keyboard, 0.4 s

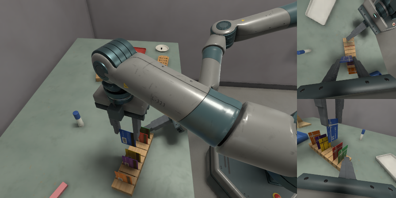R -2 557 357, -84 52 -17, -20 0 98, 0. L -60 441 275, 1 100 1, 95 0 -32, 53. Camera 604, 1 73 69, 100 -2 0

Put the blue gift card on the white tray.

L> a40 f9 w63 i3 q5 x5
